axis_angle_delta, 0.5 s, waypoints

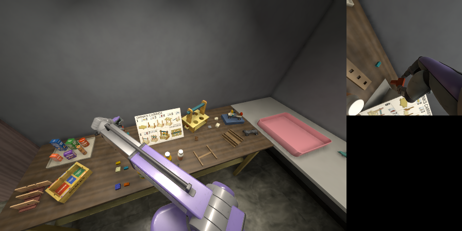R 735 333 220, 4 -50 -86, 100 7 0, 3, tips 15 30 121, 17 64 123, 7 32 70, -8 28 65, -17 31 56. Base. Camera 36 147 897, 70 -23 -67, -31 -95 0

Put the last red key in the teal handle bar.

position: 2.0 -15.7 11.9; rotation: -0.02 0.00 1.00 9.2; gripper: 0.0; thumb: 0.5 3.2 -1.6; index: 0.5 -3.4 -1.5; middle: 0.0 0.0 0.0; ring: 0.0 0.0 -0.1; little: 0.0 0.0 0.0
base: 0.0 0.0 0.0
